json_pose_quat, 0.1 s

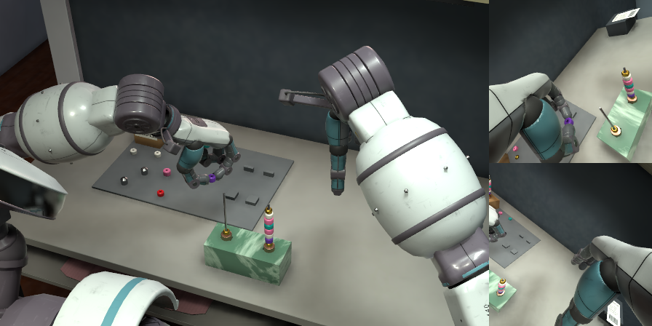R 590 -403 306, 0 0 -100, 100 0 0, 119, tips 21 -14 152, 30 130 154, 6 130 155. L 658 -134 153, 2 -2 -100, -78 62 -3, 1, tips 24 -42 132, 27 -73 135, 9 -55 81. Base. Camera -406 -519 1071, 76 22 -61, 26 -96 -3
{"right": {"position": [0.590, -0.403, 0.306], "rotation": [0.000, 0.707, 0.707, -0.001], "gripper": 0.119, "thumb": [0.021, -0.014, 0.152], "index": [0.030, 0.130, 0.154], "middle": [0.006, 0.130, 0.155]}, "left": {"position": [0.658, -0.134, 0.153], "rotation": [0.006, -0.435, 0.900, -0.013], "gripper": 0.001, "thumb": [0.024, -0.042, 0.132], "index": [0.027, -0.073, 0.135], "middle": [0.009, -0.055, 0.081]}, "base": [0.000, 0.000, 0.000]}

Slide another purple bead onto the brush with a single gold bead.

{"right": {"rotation": [0.000, 0.707, 0.707, 0.000]}, "left": {"position": [0.625, -0.160, 0.178], "rotation": [0.005, -0.427, 0.904, -0.007], "gripper": 0.000, "thumb": [0.024, -0.044, 0.132], "index": [0.028, -0.071, 0.134]}}
